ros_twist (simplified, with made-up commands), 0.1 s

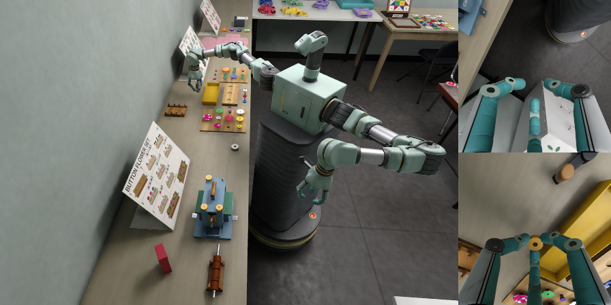R 109 -788 65, 0 0 -100, -74 68 0, 21, tips 0 -17 147, 16 10 147, -17 10 146. L 390 328 235, 4 -8 -100, -93 -37 -1, 36, tips 0 26 147, 22 -13 146, -23 -13 147. Base. Camera 1017 582 1056, -47 -54 -70, -75 66 0

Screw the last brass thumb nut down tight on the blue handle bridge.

right_twist: {linear: {x: 0.102, y: 0.193, z: 0.068}, angular: {x: -0.02, y: 0.01, z: 1.03}}
right_gripper: {position: 0.006}
right_thumb: {thumb_x: 0.000, thumb_y: 0.000, thumb_z: 0.000}
right_index: {index_x: 0.000, index_y: 0.000, index_z: 0.000}
right_middle: {middle_x: 0.000, middle_y: 0.000, middle_z: 0.000}
left_twist: {linear: {x: 0.000, y: 0.000, z: 0.000}, angular: {x: 0.00, y: 0.00, z: 0.00}}
left_gripper: {position: 0.035}
left_thumb: {thumb_x: 0.000, thumb_y: 0.000, thumb_z: 0.000}
left_index: {index_x: 0.000, index_y: 0.000, index_z: 0.000}
left_middle: {middle_x: 0.000, middle_y: 0.000, middle_z: 0.000}
cmd_vel: {linear: {x: 0.000, y: 0.000}, angular: {z: 0.00}}
